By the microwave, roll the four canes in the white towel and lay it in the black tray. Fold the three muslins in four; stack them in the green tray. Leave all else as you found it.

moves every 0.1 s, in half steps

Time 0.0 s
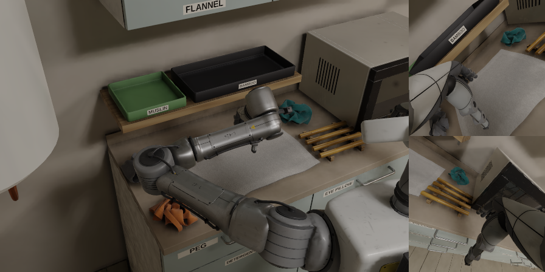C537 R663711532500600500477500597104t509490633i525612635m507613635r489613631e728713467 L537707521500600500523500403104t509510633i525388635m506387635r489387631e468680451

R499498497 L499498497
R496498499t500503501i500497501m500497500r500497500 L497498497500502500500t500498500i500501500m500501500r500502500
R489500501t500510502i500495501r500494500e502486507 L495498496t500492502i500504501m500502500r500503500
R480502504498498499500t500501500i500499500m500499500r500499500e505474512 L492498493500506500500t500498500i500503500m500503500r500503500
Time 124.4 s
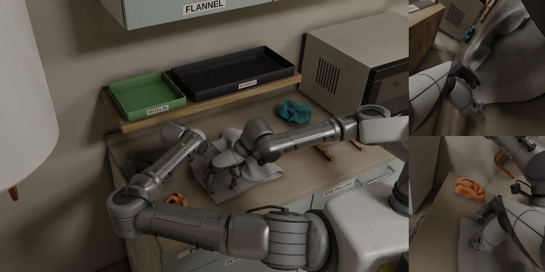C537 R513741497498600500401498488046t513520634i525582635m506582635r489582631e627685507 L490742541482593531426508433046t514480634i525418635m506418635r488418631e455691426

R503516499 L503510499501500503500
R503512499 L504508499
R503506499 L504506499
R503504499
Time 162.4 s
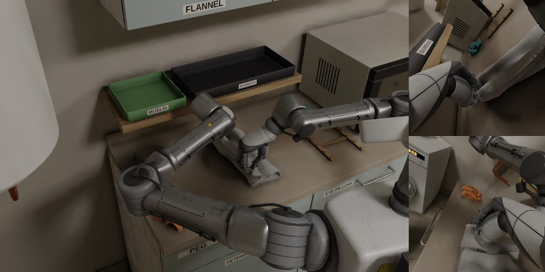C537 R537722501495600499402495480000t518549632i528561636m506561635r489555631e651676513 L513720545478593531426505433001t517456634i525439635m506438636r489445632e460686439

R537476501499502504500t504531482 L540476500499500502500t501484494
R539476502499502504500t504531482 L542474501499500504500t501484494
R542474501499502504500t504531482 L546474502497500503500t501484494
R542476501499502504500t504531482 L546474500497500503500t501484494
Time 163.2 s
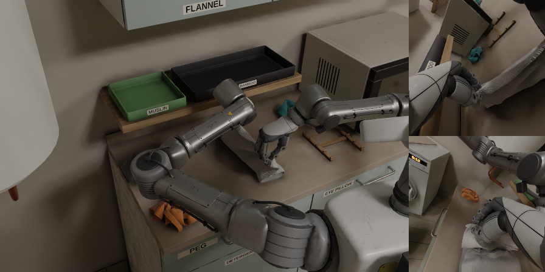C537 R551714503490599498402490483000t518549632i528561636m506561635r489555631e667673512 L528712546475593528426500433001t517456634i525439635m506438636r489445632e467682449

R511492499t504531482 L511494497t501484494
R505496497t504531483 L505496497t501484494
Rt504531483 Lt501484494
Rt504531482 Lt501484494
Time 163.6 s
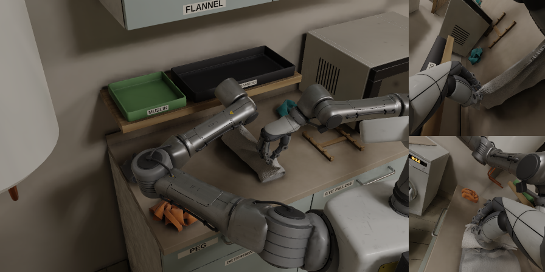C537 R552713503490599498402489483000t519549632i528561636m506562635r489555631e669673512 L529711546475593528426500433001t517456634i525439635m506438636r489445632e468682450

Rt504531482 Lt501484494
Rt504531482 Lt501484494
Rt504531482 Lt501484494
R503496499t504531482 Lt501484494
R503494499t504531482 L505496497t501484494
R504492499t504531482 L507492498t501484494
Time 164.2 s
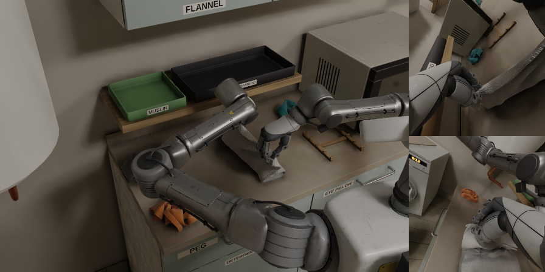C537 R552713503490599498402489483000t519549632i528561636m506562635r489555631e669673512 L529711546475593528426500433001t517456634i525439635m506438636r489445632e468682450

R509488499t504531482 L510486501499500502500t501484494
R513484500t504531482 L512482502t501484494
R515480500t504531482 L515478500t501484494
R515478500499502502500t504531482 L515476500t501484494
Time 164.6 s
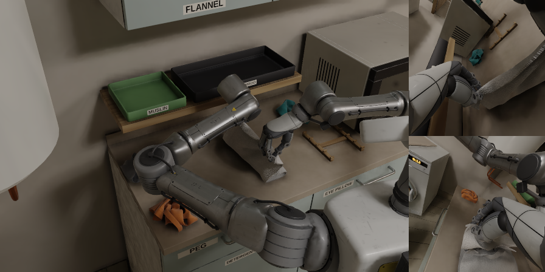C537 R553711503490599498402489483000t519549632i528561636m506562635r489555631e671671512 L531709547475593527426499433001t517456634i525439635m506438636r489445632e469680452

R516474501t504531482 L516474503499500502500t501484494
R518474504t504531482 L518472504t501484494
R518472504499500502500t504531482 L520470504499500502500t501484494
R518472502t504531482 L520470502t501484494
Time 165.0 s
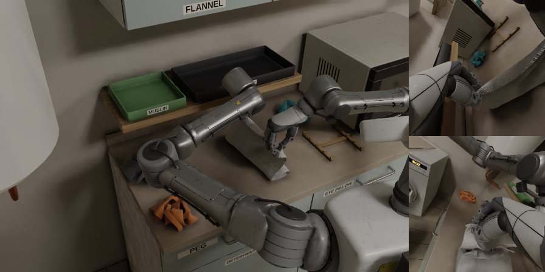C537 R557705504488599497402488484000t519549632i528561636m506562635r489555631e674669511 L534703548474593527426498433001t517456634i525439635m506438636r489445632e471677455

R518472502t504531482 L520470502t501484494
R518474502499502502500t504531482 L518472502499500502500t501484494
R516476503t504531482 L516472503t501484494
R515476500t504531482 L516476503497500501500t501484494
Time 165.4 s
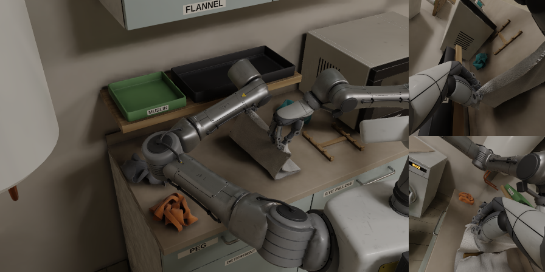C537 R560700505487599497402487485000t519549632i528561636m506562635r489555631e678666510 L538697549473593526426497433001t517456634i525439635m506438636r489445632e474673458

R512480502t504531482 L514478502t501484494
R510484501t504531482 L511484499t501484494
R506488500t504531482 L507488498t501484494
R503490499502500501500t504531482 L504490499t501484494
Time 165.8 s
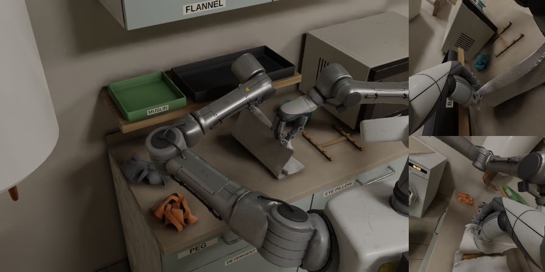C537 R562697506487599497402487485000t519549632i528561636m506562635r489555631e680665510 L540694550473593525426496433001t517456634i525439635m506438636r489445632e476671460

Rt504531482 Lt501484494
Rt504531482 Lt501484494
Rt504531482 Lt501484494
Rt504531482 Lt501484494
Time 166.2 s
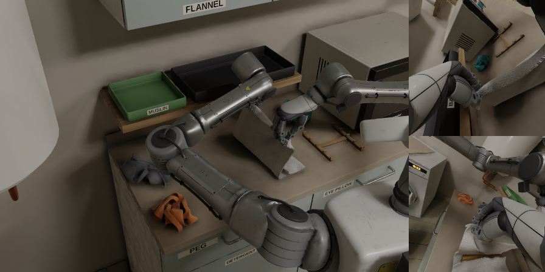C537 R562696506487599498402486485000t519549632i528561636m506562635r489555631e680664510 L540694550473593526426496433001t517456634i525439635m506438636r489445632e477671460

Rt504531482 Lt501484494
Rt504531482 Lt501484494
R501498496t504531482 Lt501484494
Rt504531482 L499498496t501484494
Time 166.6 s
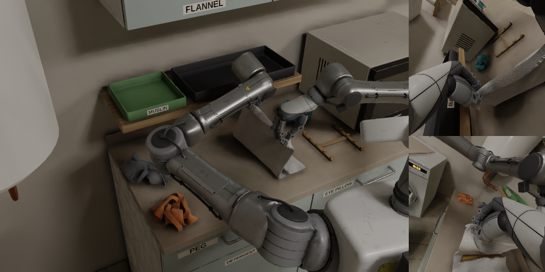C537 R562696506487599498402487485000t519549632i528561636m506562635r489555631e680664510 L540694550473593526426497433001t517456634i525439635m506438636r489445632e476671460

Rt504531482 Lt501484494
Rt504531482 Lt501484494
Rt504531482 Lt501484494
Rt504531482 Lt501484494
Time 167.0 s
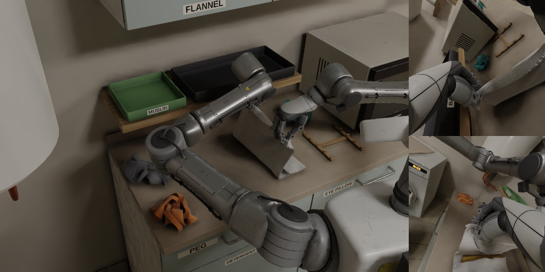C537 R562696506487599498402486485000t519549632i528561636m506562635r489555631e680664510 L540694550473593526426497433001t517456634i525439635m506438636r489445632e476671460

Rt504531482 Lt501484494
Rt504531482 Lt501484494
Rt504531482 Lt501484494
Rt504531482 Lt501484494
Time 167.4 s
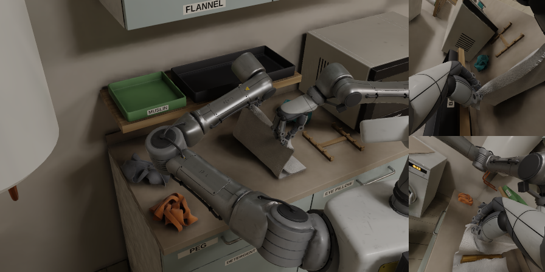C537 R562696506487599498402486485000t519549632i528561636m506562635r489555631e680664510 L540694550473593526426497433001t517456634i525439635m506438636r489445632e476671460

Rt504531482 Lt501484494
Rt504531482 Lt501484494
Rt504531482 Lt501484494
Rt504531482 Lt501484494
Rt504531482 Lt501484494
Rt504531482 Lt501484494
R499498497t504531482 Lt501484494
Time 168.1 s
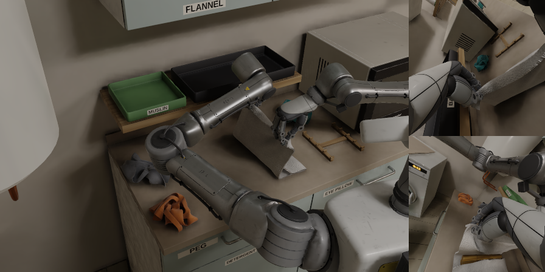C537 R562696506487599498402486485000t519549632i528561636m506562635r489555631e680664510 L540694550473593526426497433001t517456634i525439635m506438636r489445632e476671460

R497500495t504531482 L499498497t501484494
R494502494t504531482 L493500496t501484494
R492502493500502500500t504531482 L490502493t501484494
R488504492t504531482 L487504489t501484494
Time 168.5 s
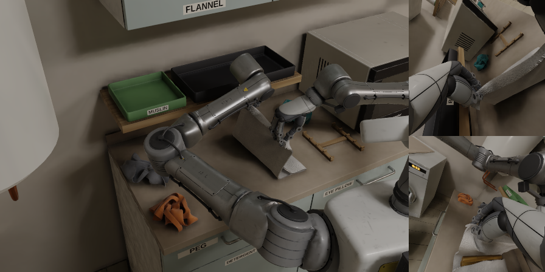C537 R561697505487599498402487485000t519549632i528561636m506562635r489555631e678665510 L538694549473593526426496433001t517456634i525439635m506438636r489445632e475671459

R484506491501502498500t504531482 L485506489t501484494
R482508490t504531482e475494505 L480508489503500499500t501484494
R481508488501502498500t504531482e475494505 L478508489t501484494
R479510487501502498500t504531482e477504505 L476508488501500498500t501484494
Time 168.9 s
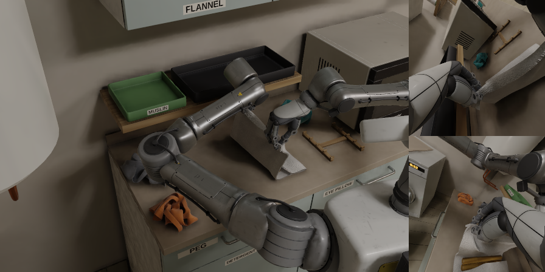C537 R556699503488599498402488487000t519549632i528561636m506562635r489555631e675664511 L534696547473593527426498433001t517456634i525439635m506438636r489445632e472673456

R479510487501502496500t504531482 L477508486t501484494
R478510489t504531482 L476512488501500498500t501484494
R478510489501502498500t504531482 L476512488t501484494
R481512488501502498500t504531482 L477512486t501484494e483502480
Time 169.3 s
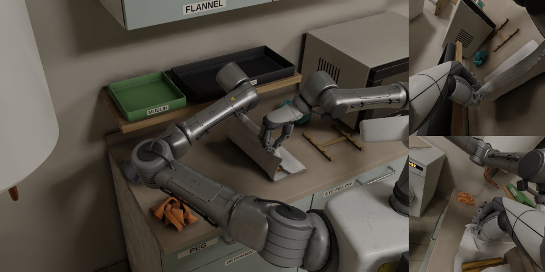C537 R552701501490600498401490487000t519549632i528561636m506562635r489555631e669665512 L529699545474593527426499433001t517456634i525439635m506438636r489445632e468675452

R481512488501502498500t504531482 L479510487503500499500t501484494
R482512490501502498500t504531482 L480510489t501484494
R482512490t504531482 L478512491t501484494
R482514492501502498500t504531482 L480514491501500498500t501484494
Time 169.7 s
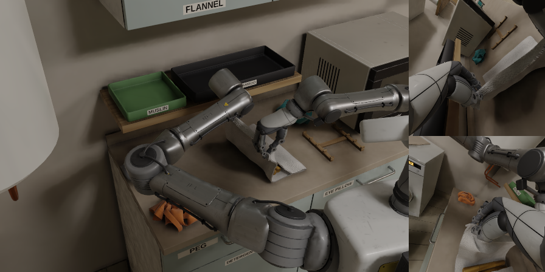C537 R548704499492600499401492489000t519549632i528561636m506562635r489555631e664666512 L524701543475593528426500433001t517456634i525439635m506438636r489445632e465675447

R482516492t504531482 L480516491t501484494
R482518492501504498500t504531482 L477518493t501484494
R482518492t504531482 L477518493503500499500t501484494
R482520492501504498500t504531482 L477518493t501484494
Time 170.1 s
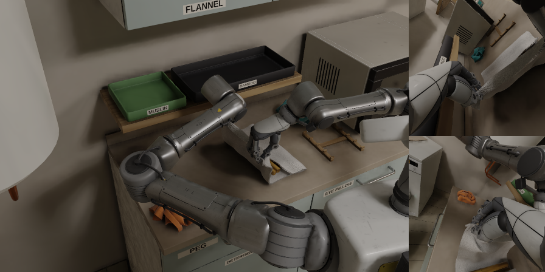C537 R543709498493600499401493491000t519549632i528561636m506562635r489555631e659668513 L519706542476593529426502433001t517456634i525439635m506438636r489445632e462678443

R481520494t504531482 L477520495t501484494
R479520493501502498500t504531482 L476520496501500498500t501484494
R480520496501504498500t504531482 L477524495t501484494
R481520494t504531482 L477522495503500499500t501484494
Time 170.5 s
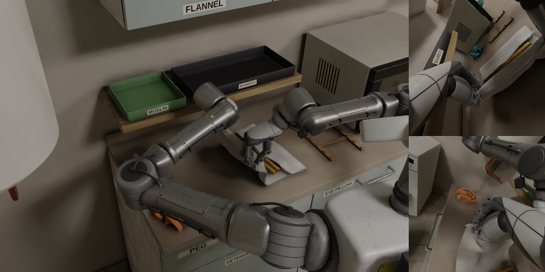C537 R539713497495600499400495493000t519549632i528561636m506562635r489555631e654670513 L513711541478593529426503433001t517456634i525439635m506438636r489445632e459680438

R483520495501504498500t504531482 L477524495t501484494
R483520495t504531482 L478522495503500499500t501484494
R483520495501502498500t504531482 L477524495t501484494
R483520495501504498500t504531482 L476526496t501484494
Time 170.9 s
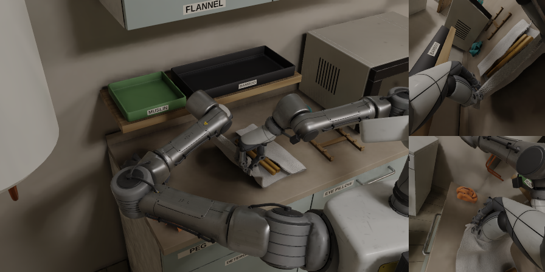C537 R534718496497600499400497495000t519549632i528561636m506562635r489556632e649673513 L508716540478593531426505433001t517456634i525439635m506438636r489445632e457683434

R483518495t504531482 L474528496501500498500t501484494
R483520495500504500500t504531482 L473530498t501484494
R483522495500504500500t504531482 L470534497503500499500t501484494
R482522496501504498500t504531482 L469538498t501484494
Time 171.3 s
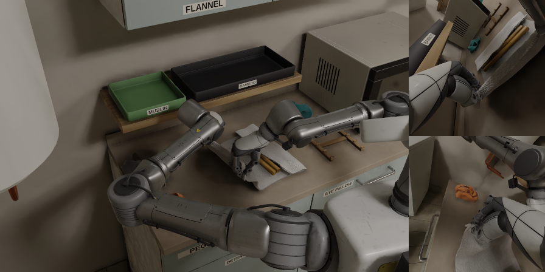C537 R531722496497600499400497497000t518549632i528561636m506562635r489558632e644676512 L503722540480593531426506433001t517456634i525439635m506438636r489445632e456685430

R481522494501504498500t504531482r500492496 L467540498501500498500t502480491i497513495m500509496
R481522494t504531482 L466540500t502476489i497515494m500510495
R483522495500504500500t504531482 L466540500t503473487i497517493m499511495
R485520495501504498500t504531482 L468538500503500499500t504469484i497519491m499512494
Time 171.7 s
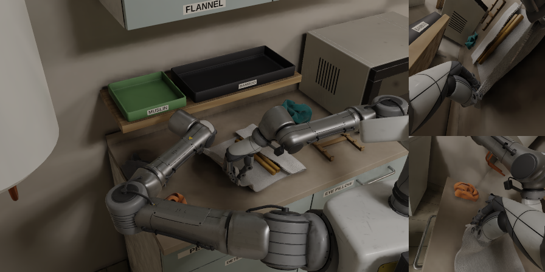C537 R526728496499600499400499500000t518549632i528561636m506562635r488559633e640679511 L496732539481593531426507434000t518455633i525439635m507438636r489445632e455689427

R487518494501504498500t504531482 L468536502t504466481i496521490m499513493
R488516492t504531482 L470532503t504465480i495522490m499514493
R492514493500504500500t504531482r501489496 L476528503t504465481
R496508492t504531482r501489495 L482520503500500500500t504465481
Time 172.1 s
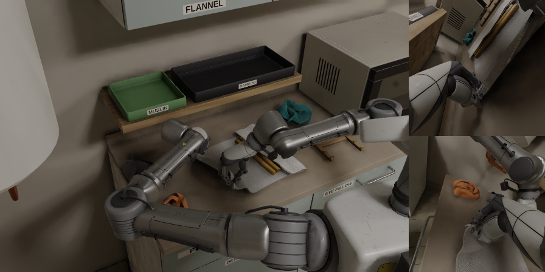C537 R522732496500600499400500501000t518549632i528561636m506562635r488563634e636681510 L491739539482593532426509434000t518455633i528440635m506438636r489445632e454691424

R500504494t504531482r501488495 L487512502t504465481r500501499
R502500492t504531482 L489506503t504465481m500515493
Rt504531483 Lt504465481
Rt504531483 Lt504465481
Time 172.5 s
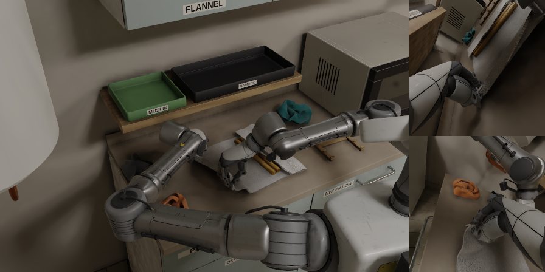C537 R522732496500600499400500501000t518549632i528561636m506562635r488564634e635682510 L490740539483593532425509434000t518454633i528440635m508437637r489446631e454692424

Rt504531482 Lt504465480
Rt504531482 Lt504465480r500501500
R502500492t504531482 Lt504465480
R501506492t504531482 Lt504465480
R495514490t504531482e490506497 Lt504465480
R490522491t504531482 Lt504465480
